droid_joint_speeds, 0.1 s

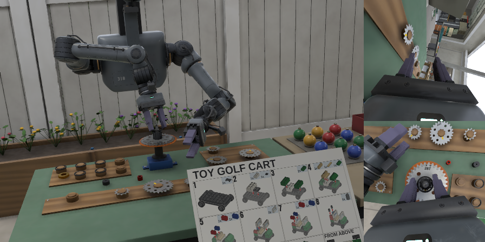R joints 107 11 -103 89 -68 -9 -27, 592 16 158, 46 12 -88, 26 -97 0, 41. L joints 38 28 -36 85 -24 -20 -45, 724 104 102, 80 -51 -31, 24 -19 95, 48. Torso joints 341. Base. Camera 1991 -170 581, -94 19 -28, 21 97 -6

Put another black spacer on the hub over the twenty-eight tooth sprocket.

[0.00, 0.00, 0.00, 0.00, 0.00, 0.00, 0.00, 0.66, 0.54, -0.51, -0.26, -1.03, -0.31, 0.40, -0.20, 0.48, -0.001, 0.000, 0.000, 0.00]
